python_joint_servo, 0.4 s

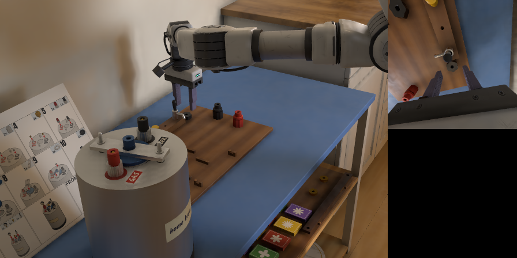R joints -13 85 103 70 89 77 49, 810 -230 64, -2 0 -100, 96 -28 -1, 49. Torso joints 630. Base. Camera 215 1001 776, 36 -78 -51, -92 -39 -5
arm.servo_j([-0.226, 1.491, 1.798, 1.225, 1.557, 1.339, 0.851])
arm.gripper.move(0.049)
torso.move(0.630)
base.move(0.000, 0.000, 0.000)

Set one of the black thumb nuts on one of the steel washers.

arm.servo_j([-0.227, 1.487, 1.801, 1.224, 1.561, 1.333, 0.851])
